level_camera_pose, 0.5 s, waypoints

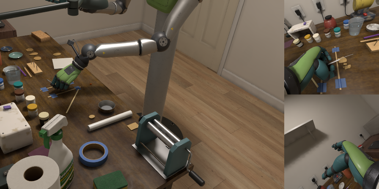R -377 453 1412, -36 -4 -93, -85 -40 35, 96, tips 15 -12 123, 21 106 124, 4 106 125, -13 107 122, -28 104 102. L -297 756 1105, -28 93 23, 62 -1 79, 9, tips 18 -30 106, 18 -64 107, 6 -43 74, -10 -40 66, -21 -39 60. Camera 764, 6 57 82, 99 -11 0
R406613603464496407415460535096t500500500i500500500m500500500r500500500l500500500 L426689526472593523562499579009t500500500i500500500m500500500r500500500l500500500

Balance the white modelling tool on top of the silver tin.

L425693524472593523561499579009t501500500l501500500
